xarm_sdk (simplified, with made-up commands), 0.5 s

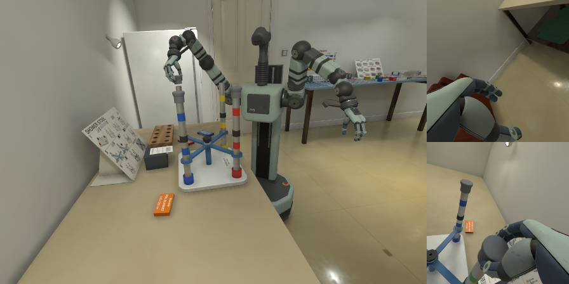R 588 -258 419, 6 40 -91, 99 -17 -1, 30, tips 12 18 104, 20 60 105, 6 61 105, -8 36 47. L 398 489 166, -1 0 -100, -76 -64 1, 57, tips 13 -4 104, 20 -74 105, 5 -74 105, -8 -34 55. Base. Camera 1397 366 521, -80 -45 -40, -47 88 -5
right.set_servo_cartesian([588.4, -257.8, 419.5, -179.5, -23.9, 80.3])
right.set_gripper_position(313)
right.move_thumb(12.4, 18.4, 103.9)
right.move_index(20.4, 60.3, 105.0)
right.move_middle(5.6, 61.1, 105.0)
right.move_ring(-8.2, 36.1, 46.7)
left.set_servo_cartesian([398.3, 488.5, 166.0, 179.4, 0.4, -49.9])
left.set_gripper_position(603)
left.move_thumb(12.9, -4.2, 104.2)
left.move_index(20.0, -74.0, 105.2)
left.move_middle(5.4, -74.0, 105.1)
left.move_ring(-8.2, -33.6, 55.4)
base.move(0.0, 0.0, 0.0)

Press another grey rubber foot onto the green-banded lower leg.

right.set_servo_cartesian([587.3, -258.2, 414.7, -180.3, -21.9, 80.6])
right.set_gripper_position(157)
right.move_thumb(12.9, 27.9, 101.9)
right.move_index(19.0, 55.8, 104.1)
right.move_middle(5.5, 56.4, 103.8)
right.move_ring(-8.2, 36.2, 46.6)
left.set_servo_cartesian([398.2, 488.4, 166.2, 179.4, 0.5, -49.9])
left.set_gripper_position(607)
left.move_thumb(13.0, -5.1, 103.7)
left.move_index(20.6, -74.2, 105.5)
left.move_middle(5.5, -74.3, 105.1)
left.move_ring(-8.2, -33.6, 55.2)
base.move(0.1, 0.2, 0.0)
